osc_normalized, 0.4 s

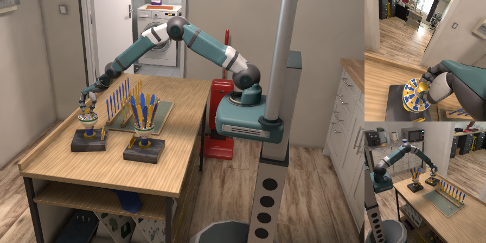R 772 69 185, 7 25 -97, 96 -27 0, 16, tips 8 31 123, 24 62 125, 5 63 125. Base. Camera -46 1398 882, 23 -87 -45, -96 -27 3

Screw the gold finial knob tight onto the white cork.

[-0.004, -0.009, -0.001, 0.295, -0.127, -0.324, 0.98, 0.011, -0.003, -0.001, 0.000, 0.000, 0.000, 0.000, 0.000, 0.000, 0.000, 0.000, -0.001]
